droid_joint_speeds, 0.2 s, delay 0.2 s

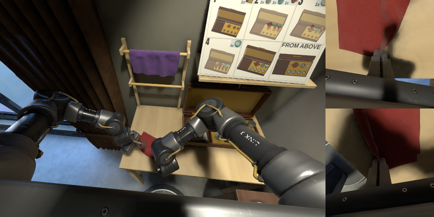R joints 67 -12 -127 104 -71 -43 146, 312 1 22, 26 3 -96, 87 -43 22, 2. L joints 68 32 -118 110 -46 -39 41, 407 193 22, 20 -10 -97, -87 43 -22, 2. Torso joints 888. Base. Head 5 52. Camera 125 6 757, 62 5 -78, 8 -100 0

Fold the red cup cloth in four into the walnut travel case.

[0.00, 0.00, 0.00, 0.01, 0.00, -0.01, 0.01, 0.76, 0.00, 0.00, 0.00, 0.00, -0.01, -0.01, 0.01, 0.76, 0.000, 0.000, 0.000, 0.00, 0.00, 0.00]
